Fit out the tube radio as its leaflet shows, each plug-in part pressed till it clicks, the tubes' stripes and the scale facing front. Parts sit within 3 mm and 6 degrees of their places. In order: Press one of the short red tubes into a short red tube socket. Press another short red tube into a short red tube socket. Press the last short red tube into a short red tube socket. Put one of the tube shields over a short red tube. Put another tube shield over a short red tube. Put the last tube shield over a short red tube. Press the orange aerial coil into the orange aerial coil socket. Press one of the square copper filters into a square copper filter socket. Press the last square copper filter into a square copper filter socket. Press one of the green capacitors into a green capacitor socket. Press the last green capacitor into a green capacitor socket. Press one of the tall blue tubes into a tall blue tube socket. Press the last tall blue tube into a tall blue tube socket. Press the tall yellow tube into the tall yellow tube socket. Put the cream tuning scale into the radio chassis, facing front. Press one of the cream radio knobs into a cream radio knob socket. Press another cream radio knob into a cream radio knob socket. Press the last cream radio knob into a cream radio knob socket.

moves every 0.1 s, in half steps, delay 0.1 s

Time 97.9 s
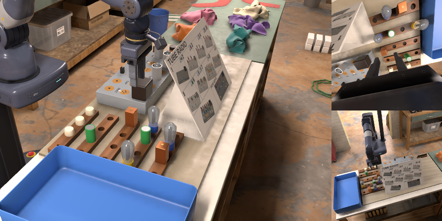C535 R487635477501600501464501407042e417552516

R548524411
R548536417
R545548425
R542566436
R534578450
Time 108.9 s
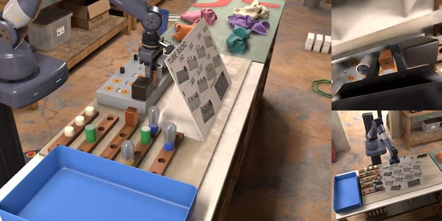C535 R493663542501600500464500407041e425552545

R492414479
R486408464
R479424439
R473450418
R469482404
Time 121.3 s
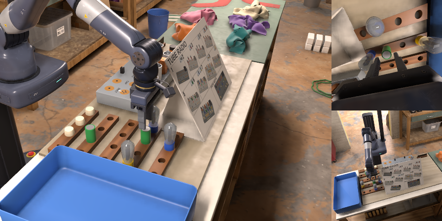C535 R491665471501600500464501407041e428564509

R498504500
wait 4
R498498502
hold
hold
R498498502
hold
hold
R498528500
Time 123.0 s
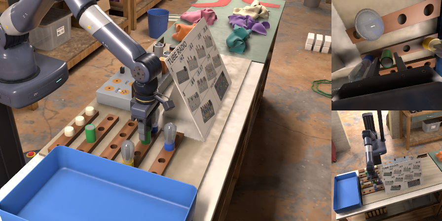C535 R491676471501600500464501407041e431569508

R498498500500500500460
hold
hold
hold
hold
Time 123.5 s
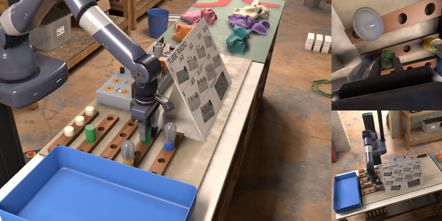C535 R491676471501600500464501407031e431569508

hold
R498482500
R496462502
R487440507
R474428517
R456426533
R438434547
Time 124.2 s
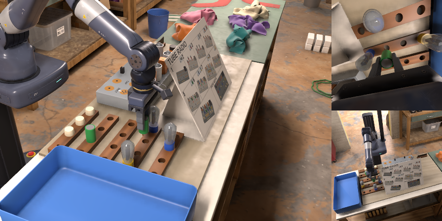C535 R487663474501600500464500407031e423558513

R431448559
R430460568
R435472577
R440478586
R453484593
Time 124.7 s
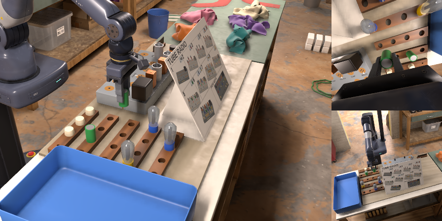C535 R470651492501600500464500407031e406542526

R467488599
R484490603
R498490604
R514492602
R527494600
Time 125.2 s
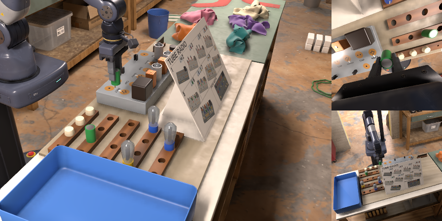C535 R464648519501600500464500407031e399537538

R539496597
R546500590
R542504573
R534508552500500498500
R519512526
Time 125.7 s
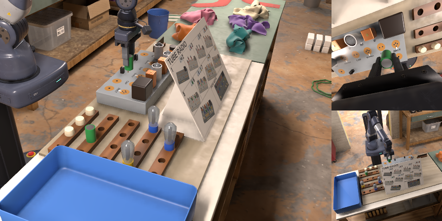C535 R475648543501600500464500407031e406539545

R505516507
R500512498
R498504498
R498500500
hold
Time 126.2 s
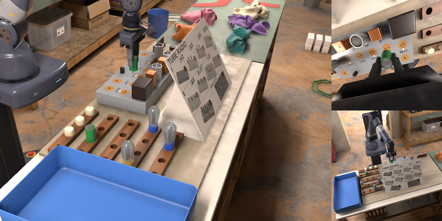C535 R477651545501600500464501407031e408540546

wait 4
R498498498
hold
R498500498
hold
hold
R498514498
R498530500
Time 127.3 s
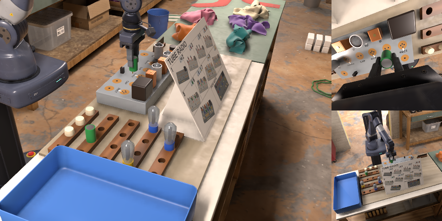C535 R477654545501600500464501407031e409541546

R498540500
R498542500
R498534498
R498524500
R498520500
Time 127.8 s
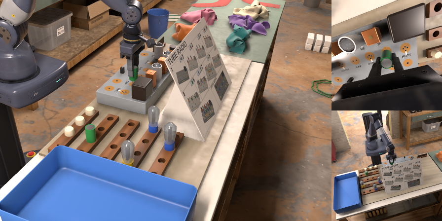C535 R477663545501600500464501407031e415544546

R498522500
R498514498
hold
hold
R498510500
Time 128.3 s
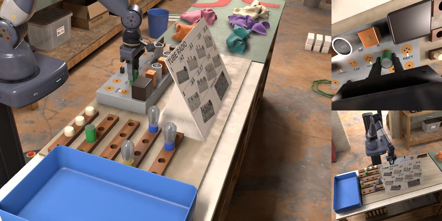C535 R477666545502600500464501407031e417545546

R498518500
R498522500
R498526498
R498520500
R498518500
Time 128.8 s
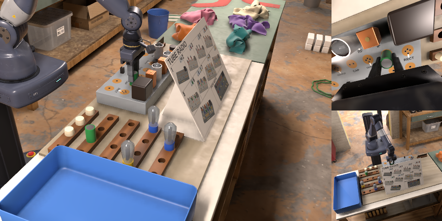C535 R477667545502600500464501407031e418546546

R498508500
R498498500
R496496500
hold
hold
R498496500500500500510
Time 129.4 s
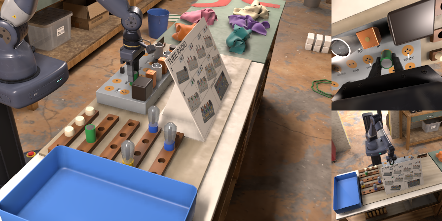C535 R477667545502600500464501407031e418546546

hold
hold
hold
hold
hold
R496470496
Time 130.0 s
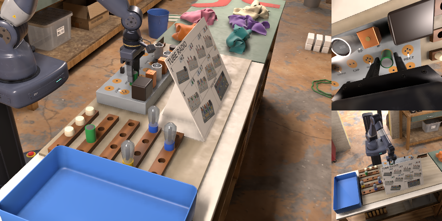C535 R477667545502600500464500407041e418546546

R495440491500500500503
R489418477
R483414458
R473432435
R465458416
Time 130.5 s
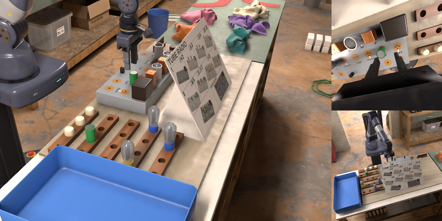C535 R472647533502600500464501407044e404538543

R461486405
R461506403
R461520403500500502500
R461528403
R461532405500500500500
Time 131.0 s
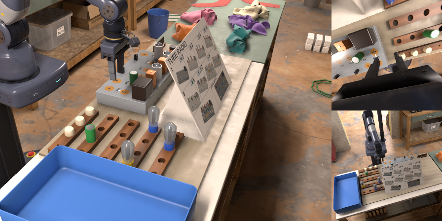C535 R463649509501600500464501407044e400538533

R463534405
R463534405
R463534405
R462534407
R464534409
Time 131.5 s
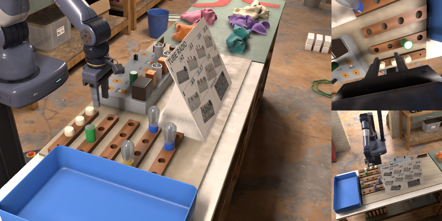C535 R453659483501600501464501407044e402542520

R470528424
R476520443
R488516468
R495518489
R498512500
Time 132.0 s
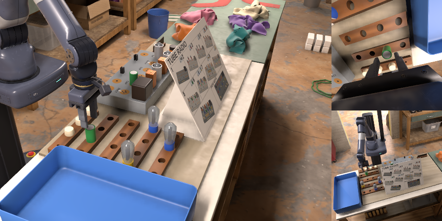C535 R448665470501600500464501407044e404546511

R498506502
hold
hold
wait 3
R500500502
hold
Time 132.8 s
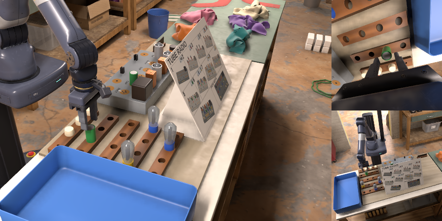C535 R448666470501600500464500407044e404546511

hold
hold
R500528502
R500556502
R500550500
R500526500
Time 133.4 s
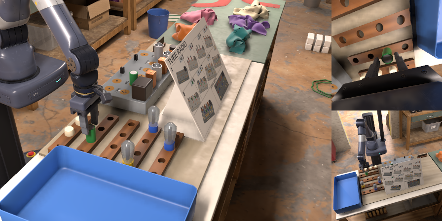C535 R448675471501600500464500407044e409550508

R498510500
hold
hold
R498498500500500500460
R498498500500500500460
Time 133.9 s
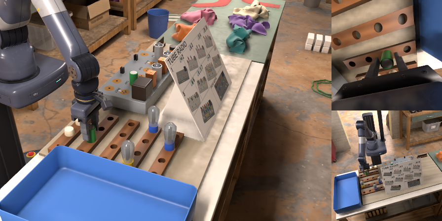C535 R448676471501600500464500407043e409551507

R500498500500500500461
R500500502
hold
hold
hold
hold
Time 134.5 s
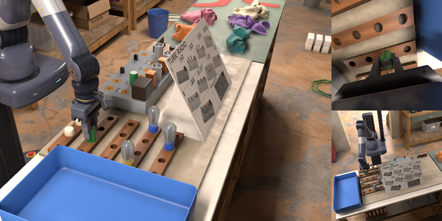C535 R448676471501600500464500407031e409551507

hold
R498482500
R500462502
R503440510
R507428527
R516428550
R526436571
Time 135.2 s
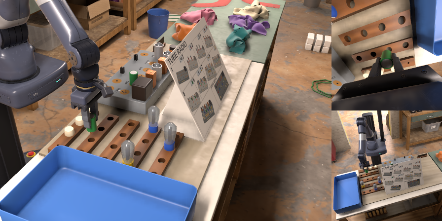C535 R450663475501600500464500407031e403543516

R532452586
R534466592
R535476595
R537480597
R537486599
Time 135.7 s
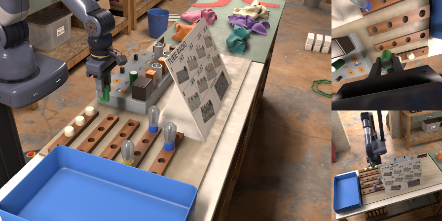C535 R459652499501600500464500407031e401538530

R537488599
R537490599
R537490597
R539490597500500500500
R539488599
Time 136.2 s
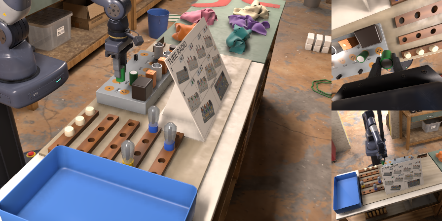C535 R471649529501600499464500407031e403538540

R537488599
R537488597
R537492597
R539494597
R539496597
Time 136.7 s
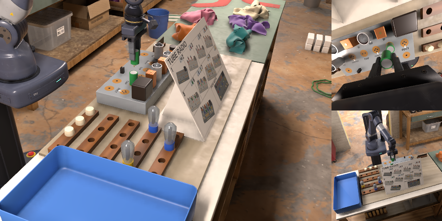C535 R481646557501600500464500407031e410541550

R536500593
R528508576
R520516553
R509520525
R501518506
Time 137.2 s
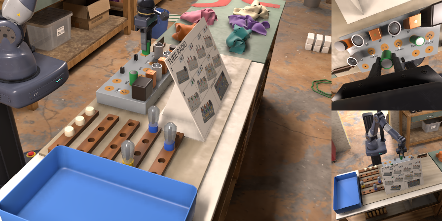C535 R488649574501600500464500407031e417546558

R498512500
hold
R498500498
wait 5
R496498498
hold
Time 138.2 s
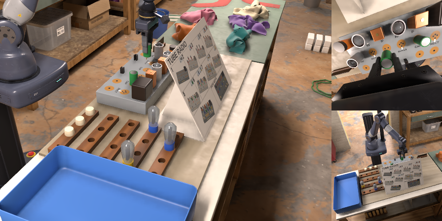C535 R488651575501600500464500407031e417547558

hold
hold
R498514500
R498530500
R498542500
R498546500
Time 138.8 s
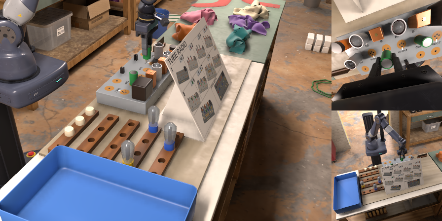C535 R488656575501600500464500407031e420549559

R498536500
R498524498
R498520498
R498520500
R498512500
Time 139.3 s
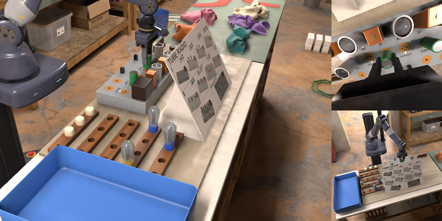C535 R488665575501600500464501407031e424551560

hold
hold
hold
R496510498
R496518498
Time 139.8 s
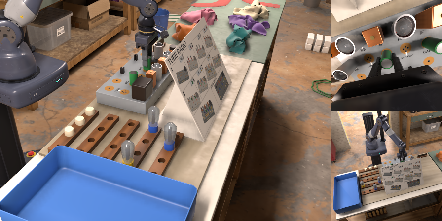C535 R488666575501600500464501407031e424552560

R496524498
R496526500
R496518500
hold
R496508500
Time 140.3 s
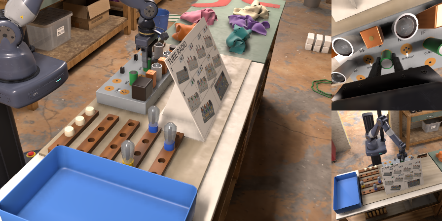C535 R488667575501600500464501407031e425553560

R496498498
R496496498
hold
hold
R496496500500500500510
hold
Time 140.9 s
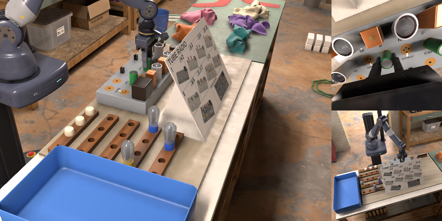C535 R488667575501600500464501407034e425552560

hold
hold
hold
hold
R496470496
R495438493500500500508
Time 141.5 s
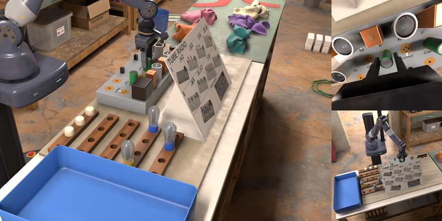C535 R488665574501600500464501407041e423551560

R486416484
R477410471
R467414456
R460422443
R453436432
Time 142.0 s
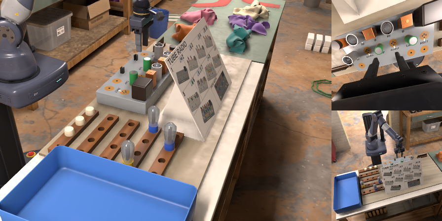C535 R481642565502600500464501407049e408540553

R450450424
R453462416
R456472410
R461482405
R467490402
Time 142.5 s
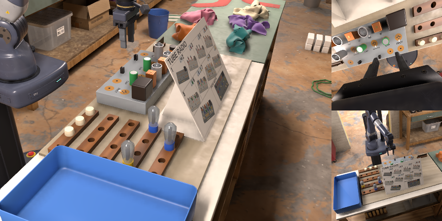C535 R470632542502600500464501407049e393534545

R475496401
R485500400
R496502395
R506500396
R520500398500500500500
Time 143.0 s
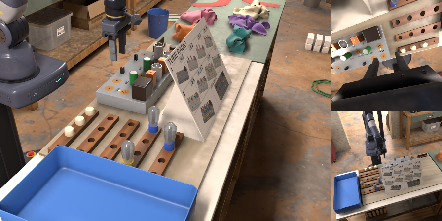C535 R467632514501600500464501407049e394535537

R529500401
R541500404
R549500409
R558502416
R566504419
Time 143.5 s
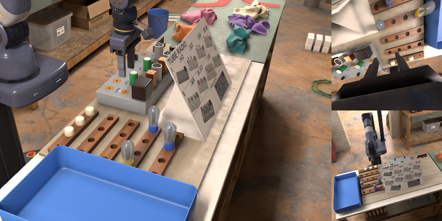C535 R479632488501600501464501407049e408543525

R569510425
R572516430
R576524436
R577532442
R574546450
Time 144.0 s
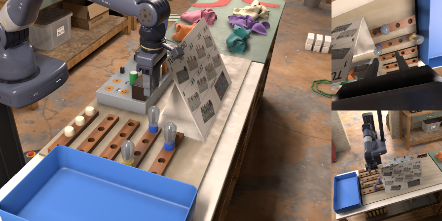C535 R500638470501600501464501407049e427562512

R563558459
R541560475
R520556486
R506538497
R500524500500500500500
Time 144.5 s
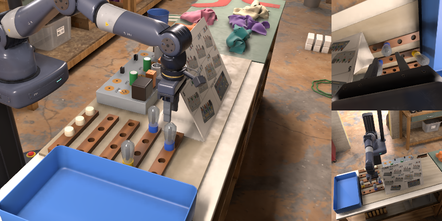C535 R510653464501600500464501407049e437579506

R500512500
hold
R498500502
hold
hold
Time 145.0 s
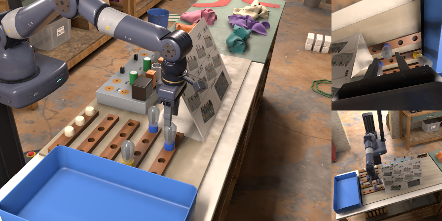C535 R510655464501600501464501407049e437580506

R498498500
R498502500
R496526500
R496554500
R498566500
R498562500
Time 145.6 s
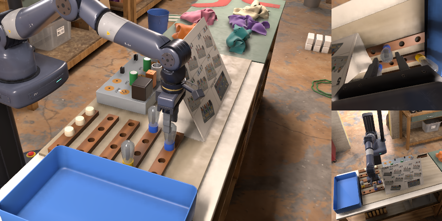C535 R510666463500600501464501407049e439583505

R496546502
R496526502
R498510500
hold
hold
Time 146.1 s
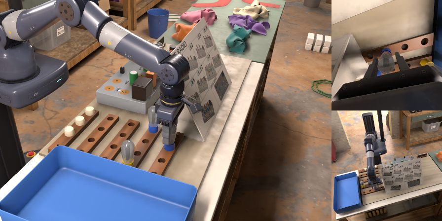C535 R510672464501600501464501407049e440586504

R498498502500500500460
R498498502500500500460
R498498500500500500460
R498498500500500500462
hold
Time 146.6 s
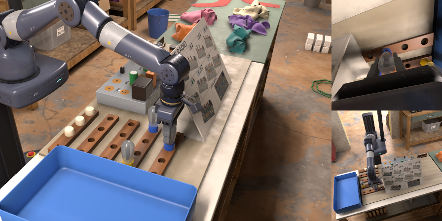C535 R509672464500600501464501407037e440586504

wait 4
R498498502
hold
hold
hold
R498480500
R498460500
R496436502
R493420505
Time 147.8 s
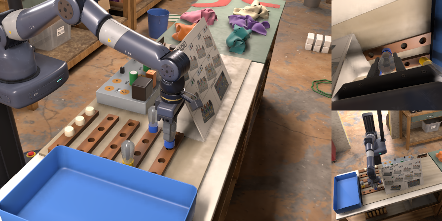C535 R509666464500600501464501407037e438582505

R487404511
R478398516
R465398526
R453406537
R442422550500500500500
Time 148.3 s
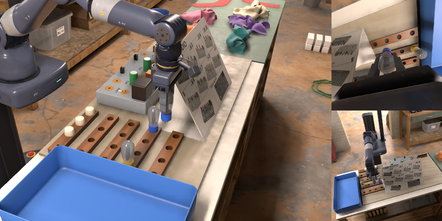C535 R504640468501600500464501407037e429565511

R433440561
R429460572
R430478581
R436496587
R443510590
